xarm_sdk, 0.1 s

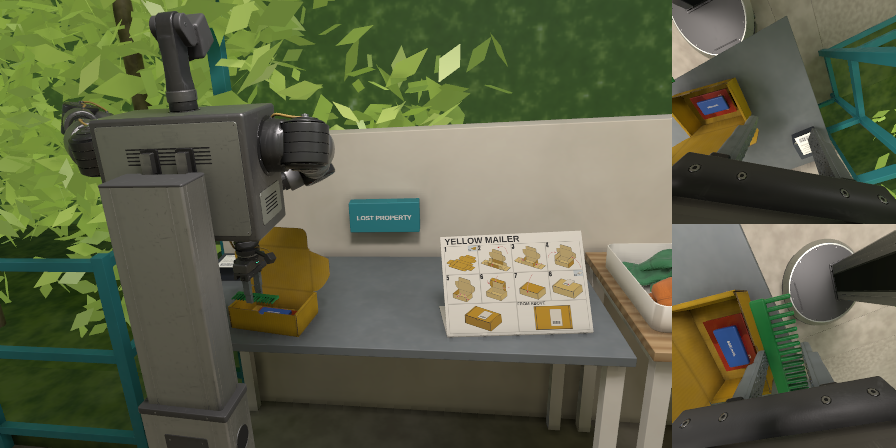R 285 10 951, 0 0 -100, -99 12 0, 45. L 429 302 1125, 14 0 -99, 56 82 8, 69. Base. Camera -974 -597 1624, 91 25 -33, 24 -97 -8
right.set_servo_cartesian([285.5, 10.3, 951.3, -179.8, -0.1, -96.8])
right.set_gripper_position(345)
left.set_servo_cartesian([429.1, 302.2, 1124.8, 175.1, 6.5, 145.0])
left.set_gripper_position(534)
base.move(0.0, 0.0, 0.0)

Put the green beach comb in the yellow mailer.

right.set_servo_cartesian([310.6, 17.9, 937.7, -180.0, 0.0, -96.8])
right.set_gripper_position(269)
left.set_servo_cartesian([429.4, 302.3, 1124.5, 175.1, 6.5, 145.0])
